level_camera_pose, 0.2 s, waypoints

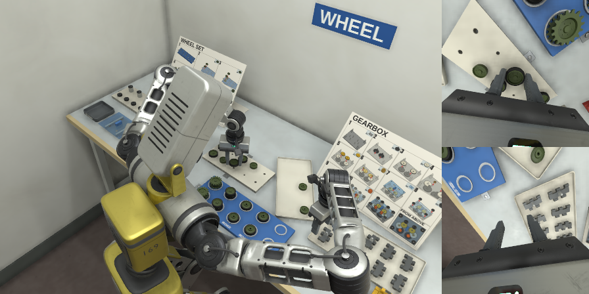R 315 924 635, 0 100 0, 78 0 63, 48. L 55 994 981, 0 100 0, -99 0 13, 39. Base. Camera 1045, 0 68 73, 100 0 0
R579731409500600500578500563048 L514749495500600500401500513039 B500500500

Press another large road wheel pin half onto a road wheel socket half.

R579731409500600500577500564048 L515740488500600500401500514029
